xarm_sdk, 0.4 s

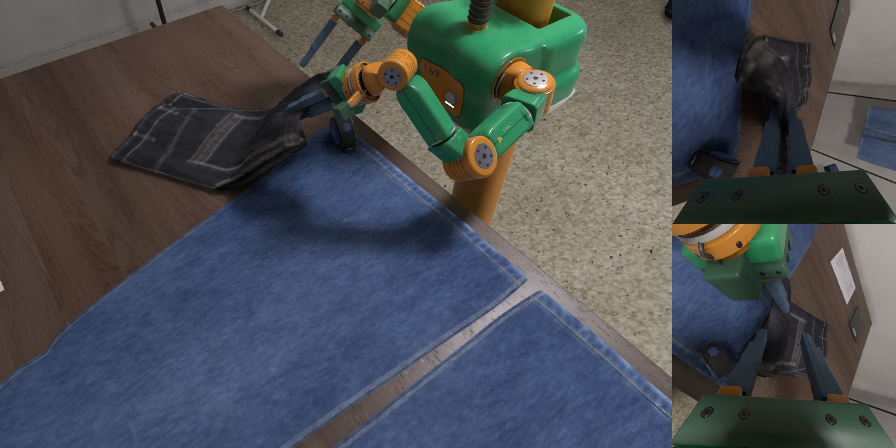R 402 -65 962, 73 -6 -68, 52 -60 61, 45. L 468 -43 910, 47 -68 -57, 37 -43 82, 9. Camera 859 661 1520, -36 -54 -76, -82 57 -2
right.set_servo_cartesian([402.4, -65.4, 961.7, 138.1, -23.7, 61.1])
right.set_gripper_position(479)
left.set_servo_cartesian([467.9, -43.0, 909.8, 124.7, 2.8, 36.5])
left.set_gripper_position(97)

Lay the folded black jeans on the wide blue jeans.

right.set_servo_cartesian([376.6, -111.2, 977.4, 138.7, -24.0, 67.0])
left.set_servo_cartesian([484.7, 12.0, 927.4, 124.7, 1.3, 36.9])
left.set_gripper_position(56)
